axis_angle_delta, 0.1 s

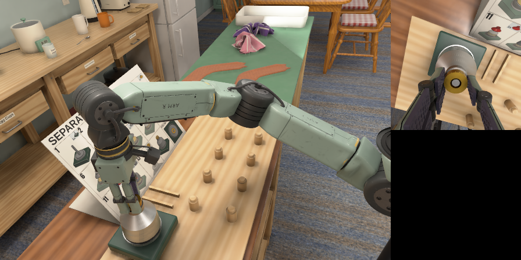R 751 238 162, 0 0 -100, 35 -94 0, 34. Base. Camera 418 532 648, 37 -70 -61, -91 -40 -9

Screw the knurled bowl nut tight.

position: 0.0 0.0 0.0; rotation: 0.00 0.00 -1.00 2.0; gripper: 2.0
